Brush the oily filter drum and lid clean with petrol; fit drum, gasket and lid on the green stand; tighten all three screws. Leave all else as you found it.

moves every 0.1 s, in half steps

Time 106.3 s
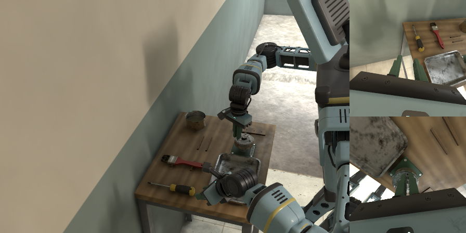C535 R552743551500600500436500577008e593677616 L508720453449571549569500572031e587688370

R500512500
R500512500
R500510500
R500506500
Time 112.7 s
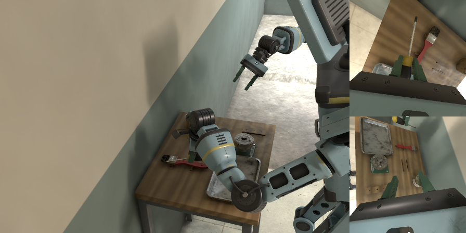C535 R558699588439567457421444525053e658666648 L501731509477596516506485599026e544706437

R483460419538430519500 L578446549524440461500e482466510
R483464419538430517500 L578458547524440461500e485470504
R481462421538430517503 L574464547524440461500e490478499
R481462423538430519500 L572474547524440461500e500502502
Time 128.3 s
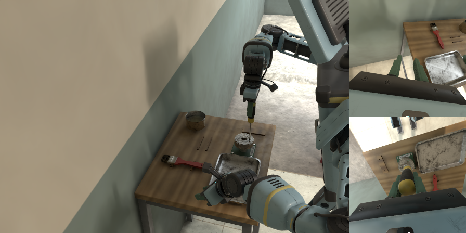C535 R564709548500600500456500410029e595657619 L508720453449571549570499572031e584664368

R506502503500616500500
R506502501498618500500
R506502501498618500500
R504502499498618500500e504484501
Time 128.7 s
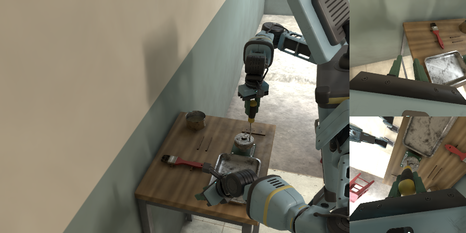C535 R565709548500600500406500466029e595654619 L508720453449571549570499572031e584664368

R505502497498616500500
R505502497500616500500
R505502495500618502500
R503502494498618502500
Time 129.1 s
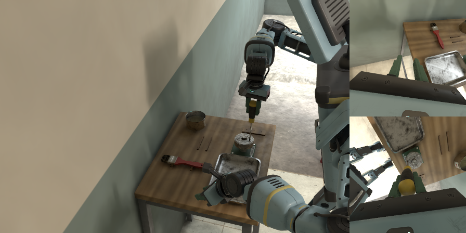C535 R566709548500600501419500559029e596651619 L508720453449571549570499572031e584664368

R501502494498618500500e502484498
R499502494498618500500
R499502494500618500500
R497502493500616502500
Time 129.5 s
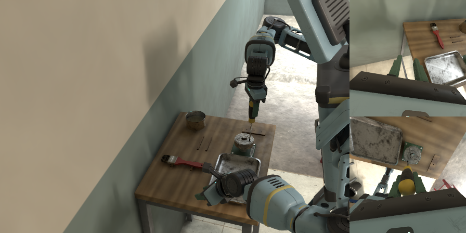C535 R566709547500600500483500599029e596648618 L508720453449571549570499572031e584664368

R497502495500616502500e501482494
R494502497500616502500
R494502497500618500500
R494502497500618500500e501482496
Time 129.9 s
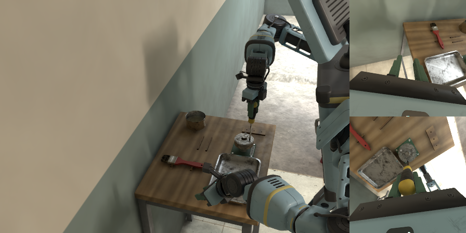C535 R566709545500600500572500569029e596645616 L508720453449571549570499572031e584665368

R494502499500608502500
R496502499500568502500
R498502500500526500500
hold
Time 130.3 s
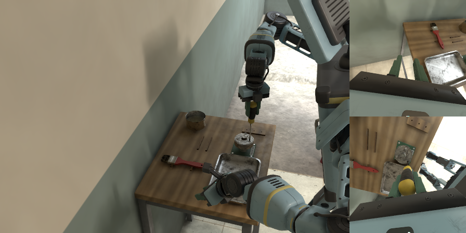C535 R565709545500600500597500523029e596642615 L508720453449571549570499572031e584664368

hold
R500494500
R500488500500490500500
R502490500500450500500
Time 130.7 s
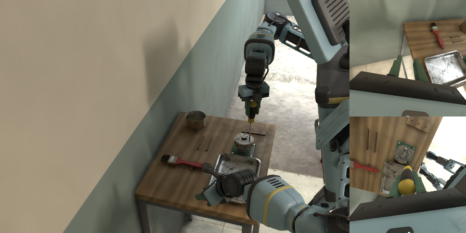C535 R565708545500600500597500526029e596642616 L508720453449571549570499572031e584664368

R504496501500408500500
R506500503500388500500e501514506
R505500505500384500500
R503498505500382502500
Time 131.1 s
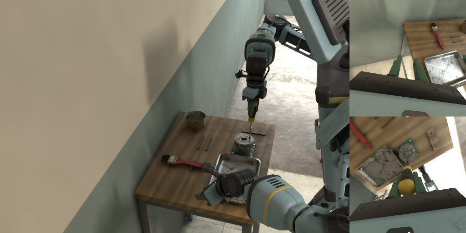C535 R566707546500600500552500585029e596645617 L508720453449571550570500572031e584664368

R503500505500382500500 L500502500
R501500504502384500500e499514506
R501500504500384500500
R499500506500382500500
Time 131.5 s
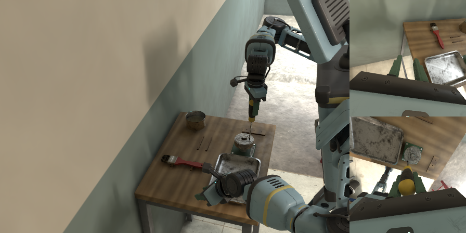C535 R566707547500600500479500598029e596649618 L508720453450571549570499572031e584665368

R497500506500382500500e501512504
R497500506500382500500
R497498504500384500500
R495500503500384500500
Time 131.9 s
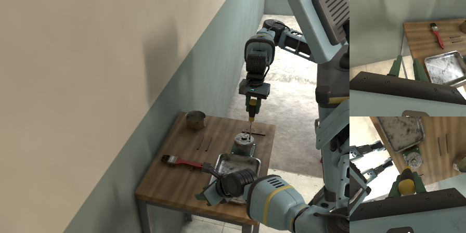C535 R566707548500600500407500537029e596652619 L508720453449571549570499572031e584665368

R494500501502382500500e496510499
R494500501500382500500
R496500499500382500500
R496500499500382500500e496510497
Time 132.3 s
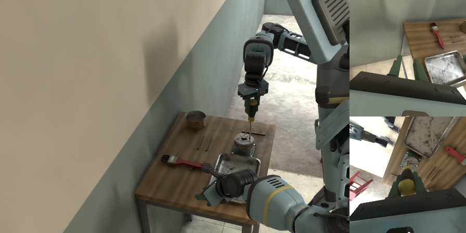C535 R565707548500600500412500452029e595655619 L508720453449571549570499572031e584665368

R494500497502384500500
R497500495502384500500
R497500495500382500500
R497502495500382500500e496508497
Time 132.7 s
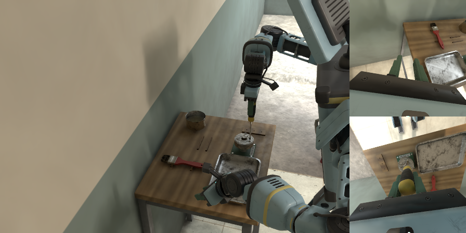C535 R564707547500600500480500402029e594658618 L508720453449571549570499572031e584664368

R499504496500390500500
R501506496500432500500
R500510498500484500500
R500508502500544500500
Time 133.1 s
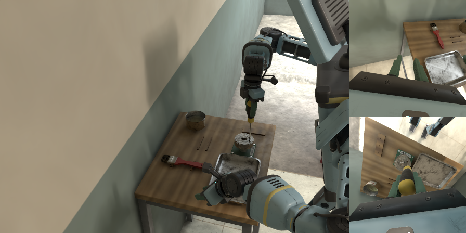C535 R564708547500600500531500405029e594659618 L508720453449571549570499572031e584664368

R501502504500592500500
R503502505500612500500
R503502505500616500500e505488505
R503502505498618500500
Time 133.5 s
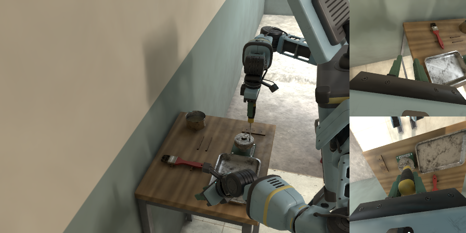C535 R564709548500600500456500410029e594658619 L508720453449571549570499572031e584664368

R504502503498618500500
R506502501498618500500e504488503
R506502501498618500500
R506502499498618500500
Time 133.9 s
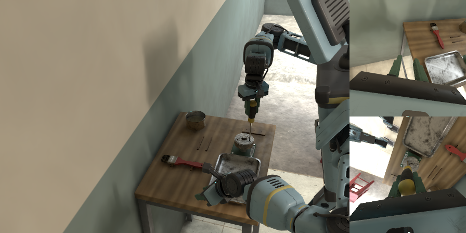C535 R565709548500600500403500476029e595655619 L508720453450571549570499572031e584665368

R504502499500616500500
R505502497500616500500e502486498
R503502494498618500500
R503502494498618502500
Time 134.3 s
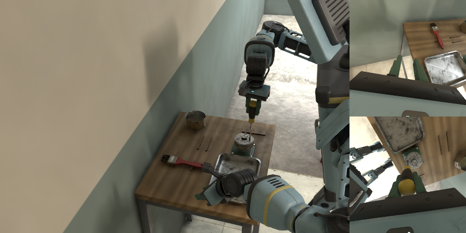C535 R566709548500600500419500559029e596653619 L508720453449571550570500572031e584664368

R501502494498618502500
R499502494500618500500e499484496
R499502494500616500500
R499502496500616502500
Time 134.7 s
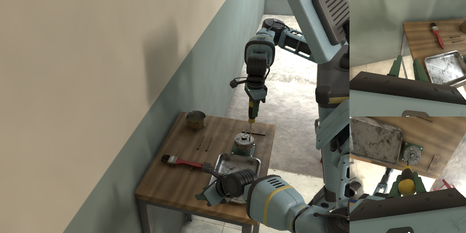C535 R566709546500600500493500600029e595650618 L508720453450571549570499572031e584665368

R497502495500618502500
R495502495500618500500e499482494
R494502497500618500500
R494502497500616502500
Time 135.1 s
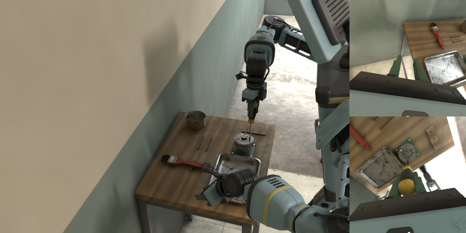C535 R566709546500600500564500577029e595647617 L508720453449571549570499572031e584665368

R494502499500610502500
R496502499500568500500
R498502502500526500500
hold
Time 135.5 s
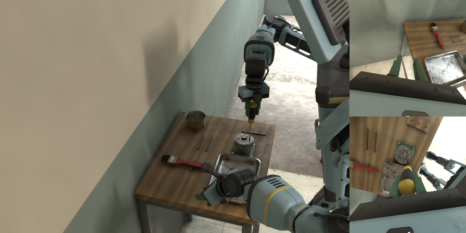C535 R565709545500600500597500523029e595645616 L508720453449571549570499572031e584665368

hold
R500494500
R500488500500490500500
R502490500500450500500e502496500
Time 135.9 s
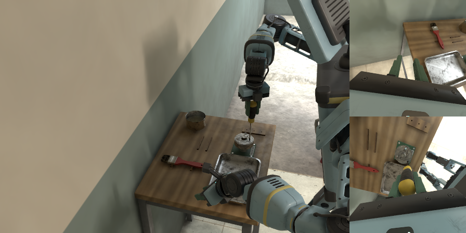C535 R565708545500600500597500524029e595645616 L508720453450571549570499572031e584665368

R504496501500408500500e501506504
R506498503500388500500
R504500503500384500500
R503500505500382500500
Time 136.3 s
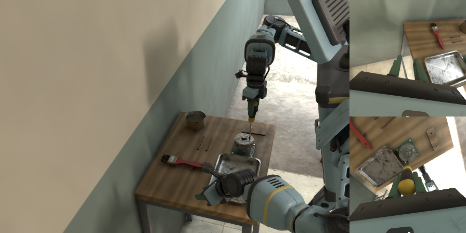C535 R566707546500600500562500579029e595647617 L508720453449571549570499572031e584664368

R503500505502382500500e501512506
R501500504500384502500
R501500504500384500500
R501500506500382500500
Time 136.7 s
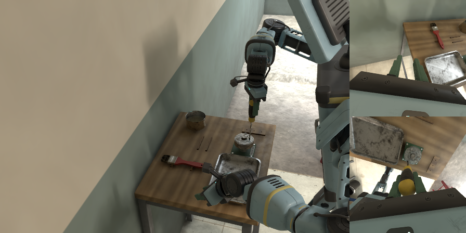C535 R566707547500600500469500595029e596651619 L508720453449571549570499572031e584665368

R497500506500382500500e501510504
R497500506502382500500
R495498503502384500500
R495500503500382500500
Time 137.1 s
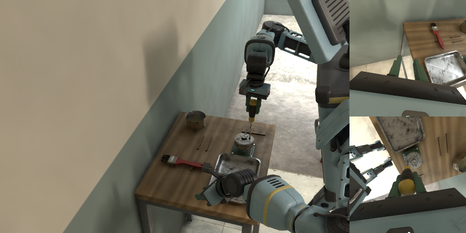C535 R566707548500600500407500537029e596654619 L508720453449571549570499572031e584665368

R496502501500382500500e500512502
R496500501500384500500
R494498499500382500500
R494500499500382500500
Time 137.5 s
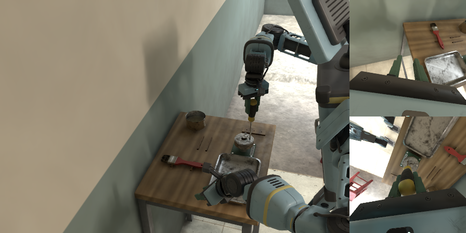C535 R565707548500600500407500463029e595657619 L508720453449571549570499572031e584665368

R494500497502382500500e495506495
R496500497502382500500
R497500495500382500500
R499502494500382498500
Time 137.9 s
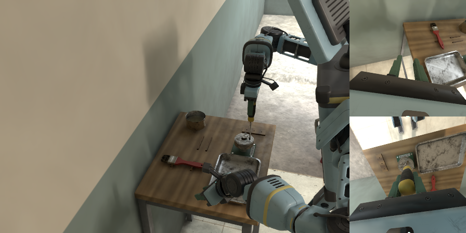C535 R564707548500600500470500405029e594659619 L508720453449571549570499572031e584665368

R499502496502392500500e493506495
R498506498502432500500
R500510498500482500500
R500506502500544500500
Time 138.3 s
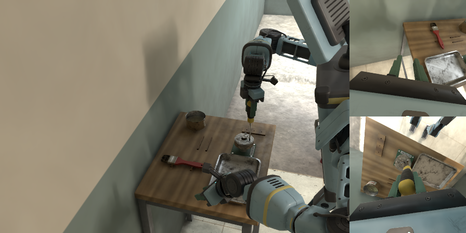C535 R563709547500600500530500405029e593661618 L508720453449571549570499572031e584664368

R501504506500592500500
R503502507500614500500
R503502505500616500500e507488505
R504502503500616500500
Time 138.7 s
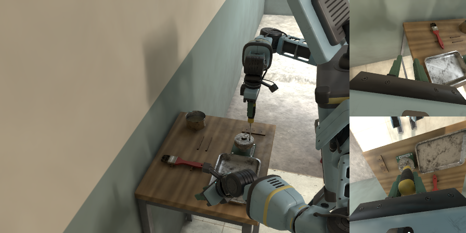C535 R564709548500600500456500410029e594659619 L508720453450571550570499572031e584665368

R506502503500618500500
R506502503498618500500
R506502501498618500500e503490505
R504502499498616500500
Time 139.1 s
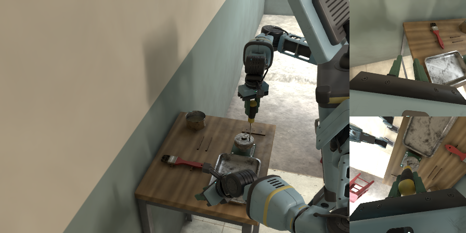C535 R565709548500600500403500476029e595657620 L508720453450571549570499572031e584665368

R505502497500616500500
R505502497500616500500
R505502497498618502500e504486501
R503502496498618502500
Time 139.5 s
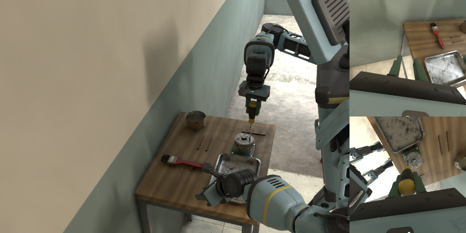C535 R566709548500600500419500559029e595655619 L508720453449571549570499572031e584664368

R501502494500616500500
R499502494500618500500
R499502494500618500500
R499502496500616502500e501484496
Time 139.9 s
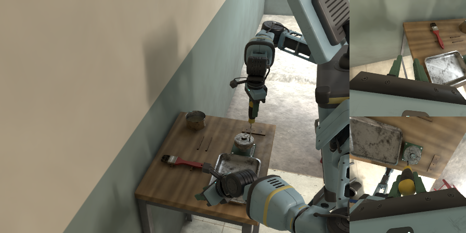C535 R566709547500600500483500599029e595653618 L508720453449571549570499572031e584665368

R497502495500616502500
R495502495500618500500
R494502497500618500500
R494502497500618502500e501480496
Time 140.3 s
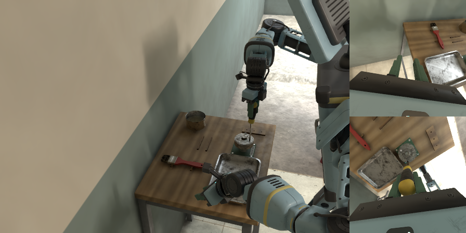C535 R566709546501600500564500577029e595650617 L508720453449571549570499572031e584665368

R494502499500610502500
R496502499500570500500
hold
hold
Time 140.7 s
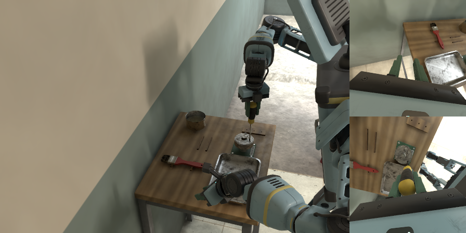C535 R565709545500600500597500523029e595647616 L508720453449571549570499572031e584664368

hold
R500494500
R500488500500492500500
R502490500500452500500
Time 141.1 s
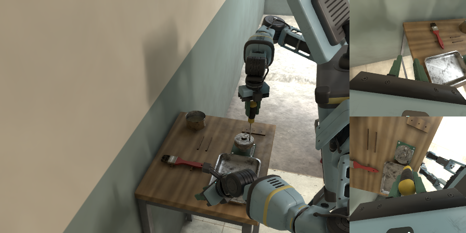C535 R565708545500600500597500525029e595647616 L508720453449571549570499572031e584664368

R504496501500408500500
R506500503500386500500
R505500505500382500500e503510507
R503500505500382502500
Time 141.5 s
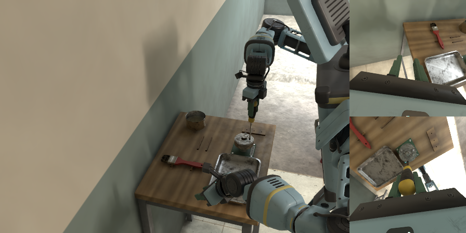C535 R566707546500600500552500585029e595650618 L508720453449571549570499572031e584664368

R503500505500384500500
R503500505502384500500
R499498504500382500500
R499500506500382500500e501510504
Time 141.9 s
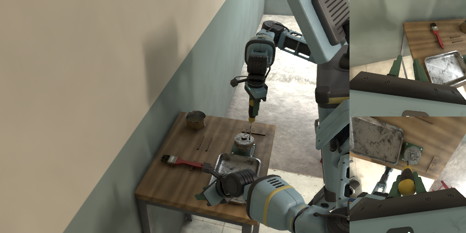C535 R566707547500600500479500598029e595653619 L508720453449571549570499572031e584664368

R497500506500382500500
R497500504500382500500
R495500503500384500500
R495500503500384500500e500508500
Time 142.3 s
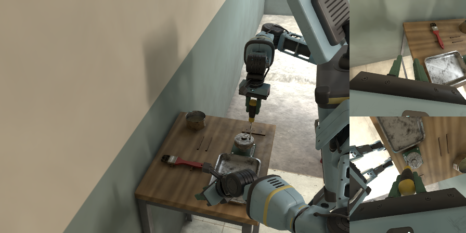C535 R566707548500600500407500537029e595656619 L508720453449571549570499572031e584664368

R495500503500382500500
R496500501502382500500
R496500499502382500500
R494498497500382500500e496506497
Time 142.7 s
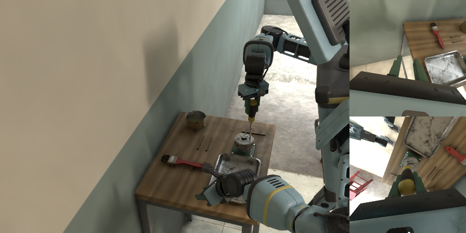C535 R565707548500600500412500452029e595658619 L508720453450571549570499572031e584664368

R494500497500384500500
R496500497500384500500
R497500495500382500500
R497500495502382500500e495506493
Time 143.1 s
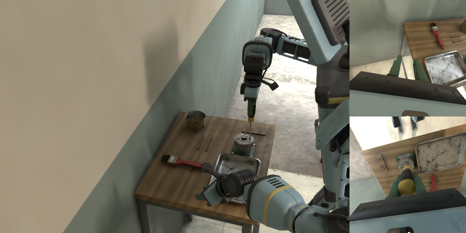C535 R564707547500600500480500402029e594661619 L508720453449571549570499572031e584664368

R499504496502390500500
R501508496500432500500
R500512498500484500500
R500506502500544500500
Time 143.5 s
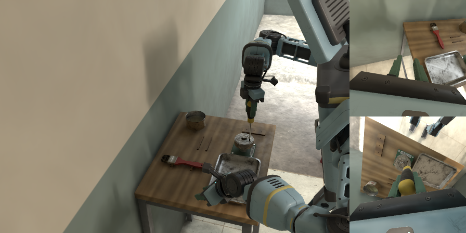C535 R564709547500600500531500405029e593662618 L508720453450571549570499572031e584665368

R501502504500592500500
R501502506500612500500e505490507
R503502507498616500500
R503502505498618500500
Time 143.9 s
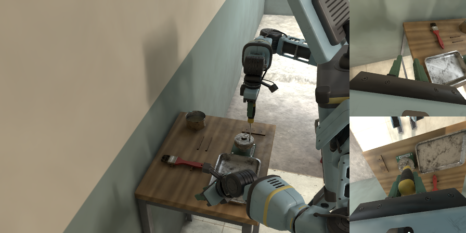C535 R564709547500600500466500406029e594661619 L508720453450571549570499572031e584665368

R506502503500618500500
R506502501500616500500e504488503
R506502501500616500500
R506502499498618500500
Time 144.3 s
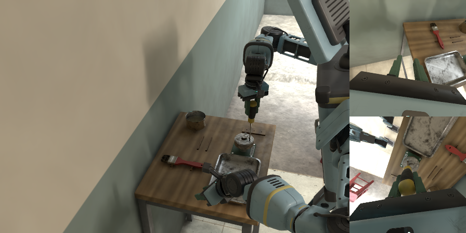C535 R565709548500600500403500476029e595659619 L508720453449571549570499572031e584664368

R504502499498618500500
R505502497500616500500
R503502494500618500500e500486498
R503502494500618500500
